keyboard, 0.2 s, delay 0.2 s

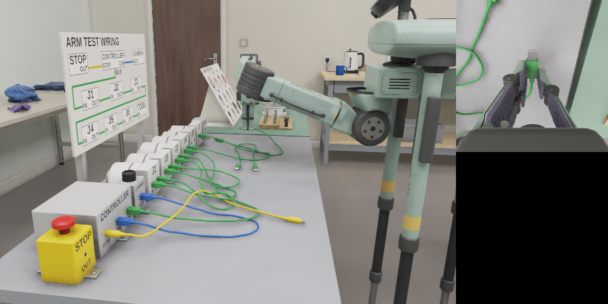R 82 337 1541, 0 100 0, 15 0 99, 15. Base. Camera 398, 0 28 96, 100 0 0

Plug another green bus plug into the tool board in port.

> a18 f1 w3 x15
